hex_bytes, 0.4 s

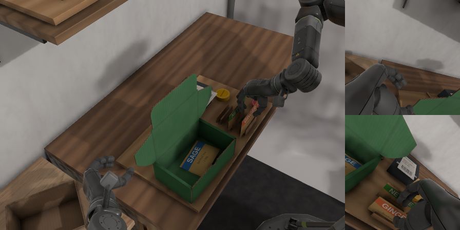R 203 744 724, -8 99 6, -81 -10 57, 26, tips 15 27 125, 24 68 126, 6 68 125, -10 40 66, -22 39 59. L -167 639 449, 41 47 78, 88 0 -47, 42, tips 15 -18 124, 24 -75 125, 6 -76 125, -10 -40 66, -21 -39 60. Base. Camera 840, -4 72 69, 100 6 0

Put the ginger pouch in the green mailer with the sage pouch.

7FB801832800800800E8080286180180179D8018007AE8018008008008008008008008008008008008008EA800800800800800800800800800800800800800800800800800800
